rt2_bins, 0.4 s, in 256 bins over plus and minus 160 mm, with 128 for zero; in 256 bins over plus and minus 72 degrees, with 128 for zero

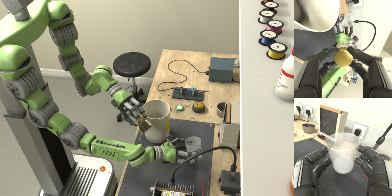R 784 -190 91, 86 46 -23, 51 -83 24, 58, tips 18 -37 147, 18 38 146, -18 36 146, -18 -35 146. L 550 -164 210, 73 -45 -51, 43 -26 86, 18, tips 21 16 144, 18 -18 145, -18 -19 144, -18 20 145. Camera 829 -1018 1119, -20 72 -66, 97 22 -6

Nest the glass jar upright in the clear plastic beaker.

0 57 111 156 88 99 158 167 128 128 128 128 128 128 128 128 128 128 128 128 128 128 128 128 128 128 248 128 128 128 128 128 128 128 128 128 128 128 128
